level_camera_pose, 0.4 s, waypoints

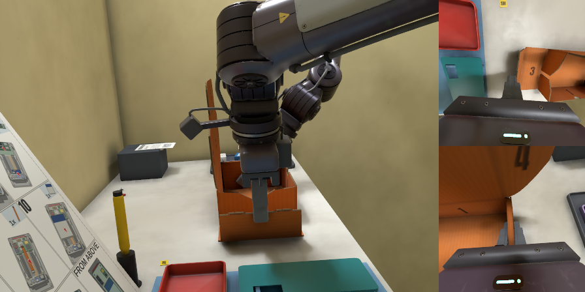R 31 253 914, -66 76 2, 3 0 100, 9. L 43 216 591, 1 98 22, 3 -22 98, 0. Base. Camera 278, -2 19 98, 100 8 0
R508563478434576502503500600009 L511554398501598522503478598000 B500500500

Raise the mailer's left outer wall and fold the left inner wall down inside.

R508564478434575501502500600007 L511557404501593538503462592000 B500499500
